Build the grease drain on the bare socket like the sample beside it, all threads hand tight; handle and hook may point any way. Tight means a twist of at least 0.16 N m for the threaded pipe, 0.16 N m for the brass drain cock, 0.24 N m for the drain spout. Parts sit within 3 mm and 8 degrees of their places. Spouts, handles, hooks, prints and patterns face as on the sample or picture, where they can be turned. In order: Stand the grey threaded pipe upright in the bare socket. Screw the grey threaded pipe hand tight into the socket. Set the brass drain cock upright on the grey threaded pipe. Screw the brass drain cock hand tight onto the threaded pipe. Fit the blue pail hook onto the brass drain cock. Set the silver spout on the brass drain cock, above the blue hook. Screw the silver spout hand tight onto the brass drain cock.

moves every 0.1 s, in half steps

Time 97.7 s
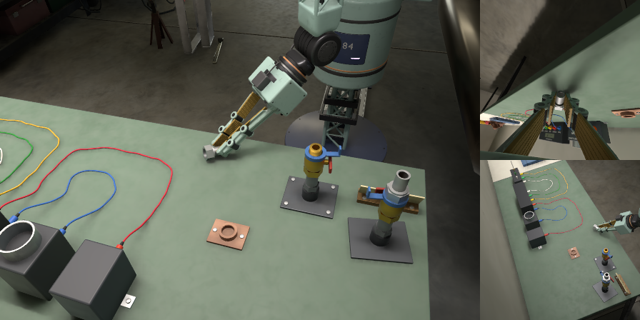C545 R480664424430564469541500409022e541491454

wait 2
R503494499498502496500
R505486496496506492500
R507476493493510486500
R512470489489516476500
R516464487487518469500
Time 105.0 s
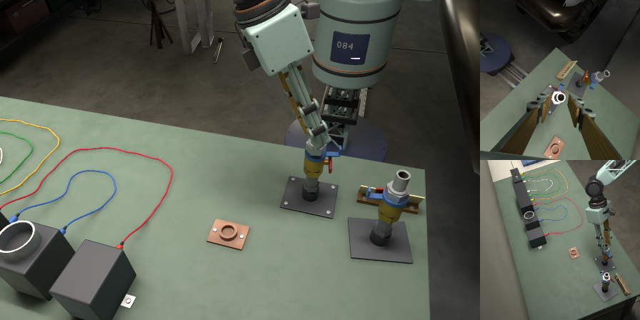C545 R529618383537592490525480405044e541468475

R504500498500468522500
R504500498500468522500
R504500498498468521500
R504500498498466521500
R506502499501466520500
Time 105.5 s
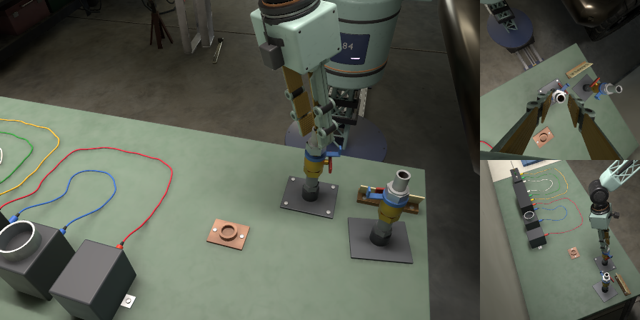C545 R530618383522598498555486418044e549467473

R506502499501466520500
R504504501499466519500
R503504502499466519500
R504504501498466518500
R503504502499466516500
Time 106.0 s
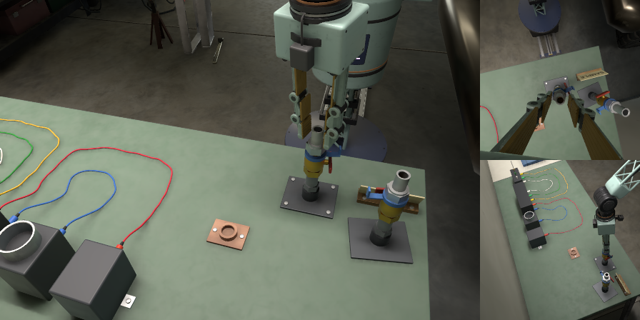C545 R531619383506600501580496440044e557465472

R503504502498468513500
R502504501497476508500
R502502501497486505460
R501502503498496503460
R502500501499502502460
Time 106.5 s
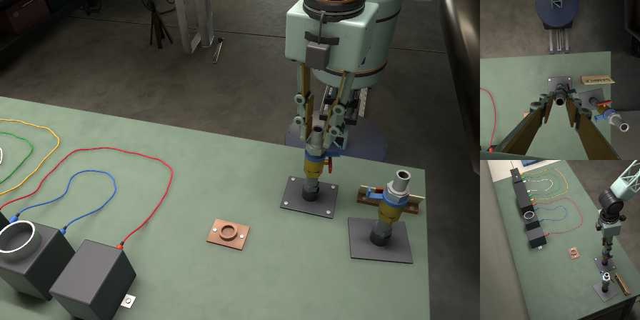C545 R531620384500600500588500452027e561463473

R500500500500510500466
R500500500501520498500
R498500499501546498500
R498500499500570500500
R500500500500582500500
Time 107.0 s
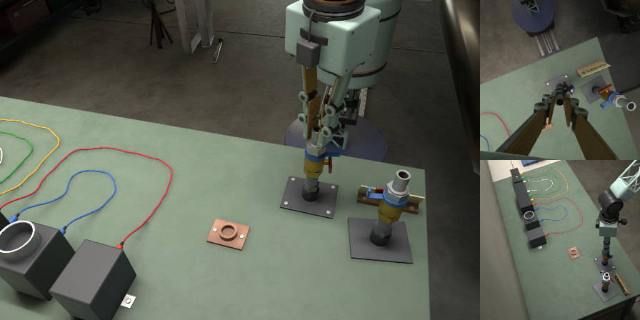C545 R531620384500600500563500422022e560463472

R500500500500584500500
R500500500500584500500
R500500500500584500500
R500500500500584500500
R498500499500584500500
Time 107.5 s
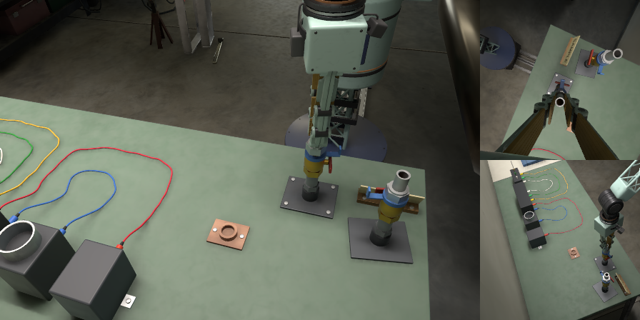C545 R531620383500600500490500400022e561463472

R500500500500584500500
R499500502500584500500
R499500502500584500500
R499500502500584500500
R500500500500584500500
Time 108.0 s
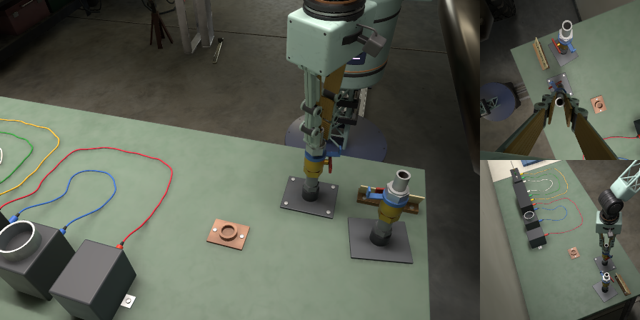C545 R531620383500600500423500436022e561463472

R500500500500584500500
R500500500500584500500
R499500502500584500500
R499500502500582500500
R499500502500564500510
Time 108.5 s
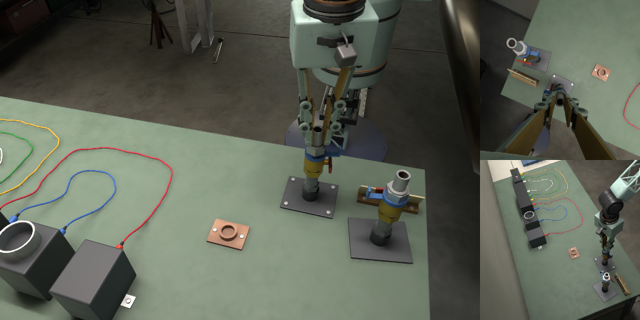C545 R531620383500600500400500506022e561463472

R500500500500532500500
hold
R500500500500500500500
hold
hold
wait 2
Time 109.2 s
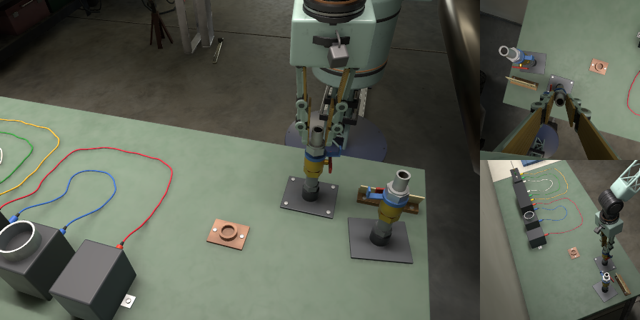C545 R531620383500600500401500514032e561463472

R500500500500466500500
R500500500500432500500
R500500500500418500500
R500500500500420500500
R500500500500420500500
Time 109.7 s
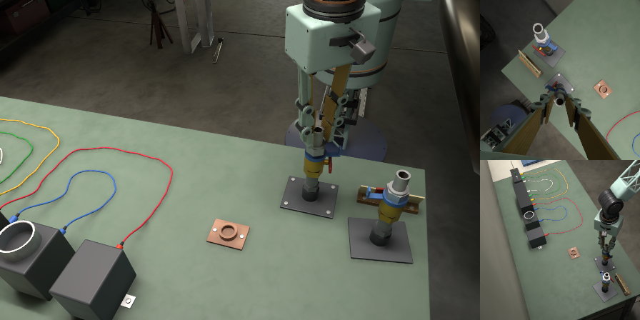C545 R531620383500600500411500455032e561463472

R500500500500418500500
R500500500500418500500
R500500500500418500500
R500500500500418500500
R500500500500416500500
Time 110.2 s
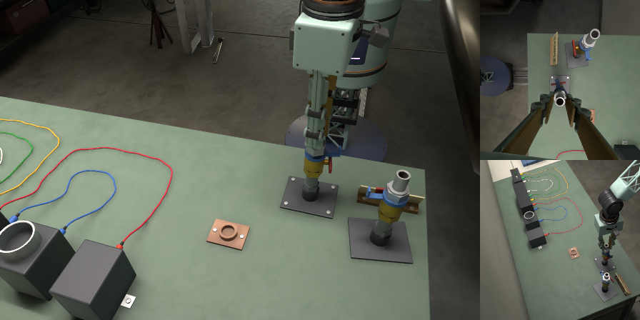C545 R531620383500600500466500406032e560463472

R500500500500416500500
R500500500500418500500
R500500500502418501500
R500500500502416501500
R500500500500416500500
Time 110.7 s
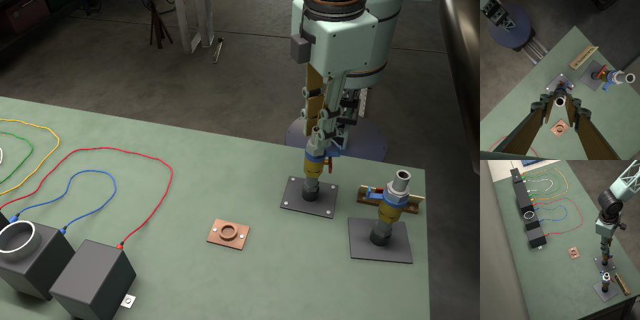C545 R531620383500600500542500409032e561464472

R500500500500416500500
R500500500500416500500
R500500500500416500500
R499500502500416500500
R500500500500414500500
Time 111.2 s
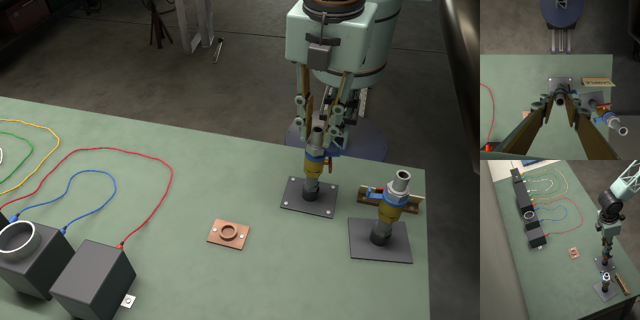C545 R531620384500600500594500465032e561464472

R501500498500414500500
R500500500500416500500
R500500500500416500500
R500500500500418500500
R500500500500418500500
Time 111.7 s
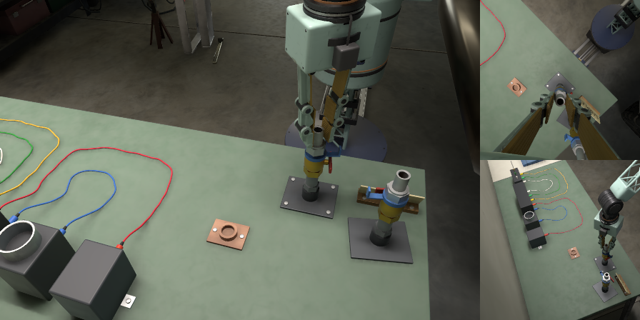C545 R531620383500600500591500540032e561464472

R500500500500418500500
R500500500500418500500
R500500500500420500500
R500500500500420500500
R500500500500418500500
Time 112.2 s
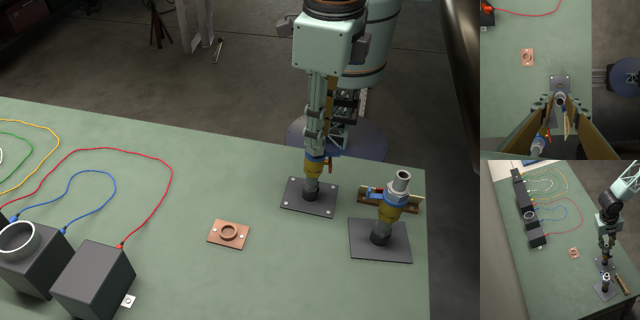C545 R531620383500600500539500592032e561463472

R500500500500418500500
R500500500500420500500
R500500500500420500500
R500500500500418500500
R500500500500418500500
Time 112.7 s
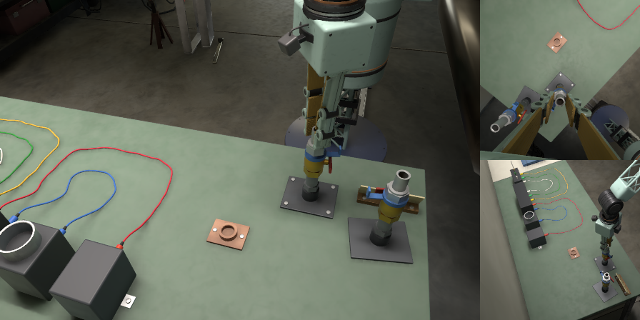C545 R531620383500600500465500594032e561463472

R500500500500426500468
R500500500500452500500
R500500500500480500500
R500500500500502500500
R500500500500520500500
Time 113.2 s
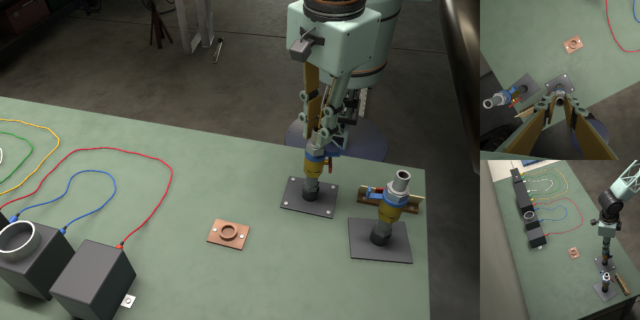C545 R531620383500600500442500581022e561463472

R500500500500548500500
R500500500500572500500
R500500500500584500500
R500500500500586500500
R500500500500584500500
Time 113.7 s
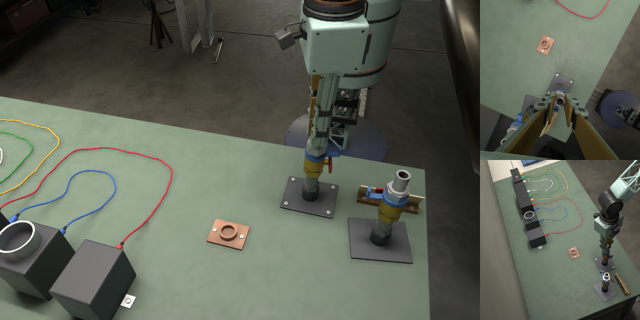C545 R531620383500600500506500600022e561464472

R500500500500584500500
R500500500500584500500
R500500500500584500500
R500500500500584500500
R500500500500584500500
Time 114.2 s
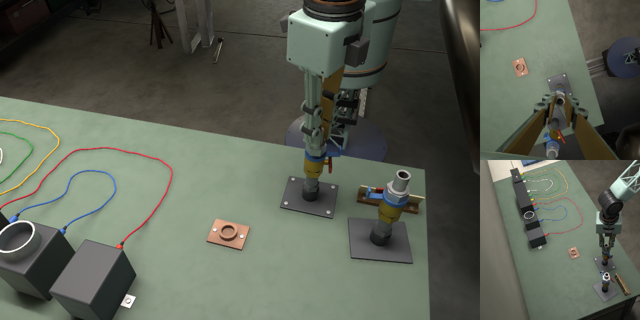C545 R531620384500600500574500567022e561464472

R500500500500584500500
R500500500500584500500
R500500500500584500500
R500500500500584500500
R500500500500584500500
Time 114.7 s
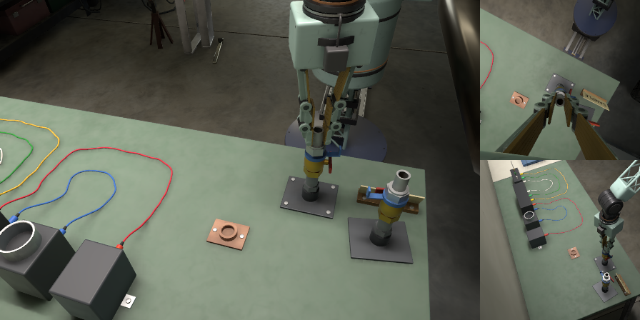C545 R531620384500600500600500496022e561464472

R500500500500584500500
R500500500500586500500
R500500500500584500500
R500500500500584500500
R500500500500584500500
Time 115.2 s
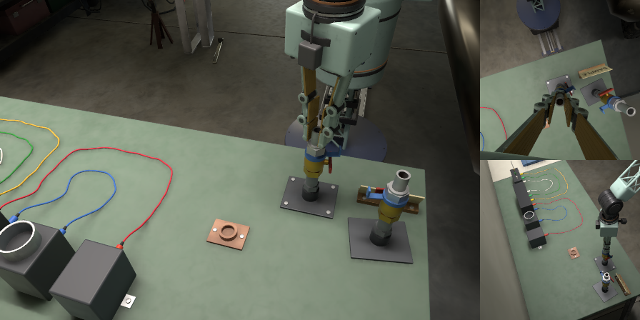C545 R531620384500600500568500427022e560464472

R500500500500584500500
R500500500500584500500
R500500500500584500500
R500500500500584500500
R500500500500584500500
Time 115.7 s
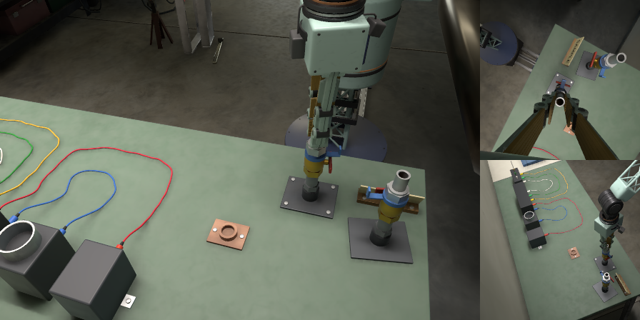C545 R531621383500600500497500400022e560464472

R500500500500584500500
R500500500500584500500
R500500500500584500500
R500500500500584500500
R500500500500584500500
